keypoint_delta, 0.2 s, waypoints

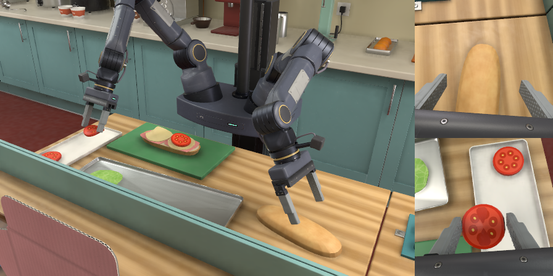R -376 558 1161, -28 86 -42, -83 0 56, 63. L 234 555 727, 39 86 -35, -67 0 -75, 104. Base. Camera 642, 0 46 89, 100 -1 0

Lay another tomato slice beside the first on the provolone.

R549496502499501505505501499 L500500500 B500500500
